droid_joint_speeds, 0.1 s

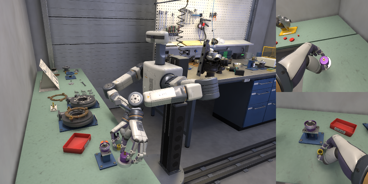R joints 71 -12 -97 87 -156 78 -48, 469 275 846, 12 53 -84, 97 -23 0, 9, tips 15 29 124, 15 60 125, 7 45 63, -10 43 56, -22 42 51. L joints -28 109 22 106 60 -80 139, 533 552 1010, 48 4 -87, 13 -99 3, 41, tips 16 -22 125, 21 -68 126, 4 -88 125, -12 -89 122, -27 -88 109. Torso joints 636. Base. Camera 767 1129 1503, -41 -84 -35, -90 43 2

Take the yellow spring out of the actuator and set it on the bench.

[-0.04, -0.01, -0.01, -0.04, -0.03, 0.01, 0.00, 1.00, 0.000, 0.000, 0.000, 0.000, 0.000, 0.000, 0.000, 0.000, 0.000, 0.000, 0.000, 0.000, 0.000, 0.000, 0.000, -0.02, 0.01, 0.00, -0.01, 0.00, 0.02, 0.01, 0.72, 0.000, 0.000, 0.000, 0.000, 0.000, 0.000, 0.000, 0.000, 0.000, 0.000, 0.000, 0.000, 0.000, 0.000, 0.000, 0.006, 0.000, 0.000, 0.00]
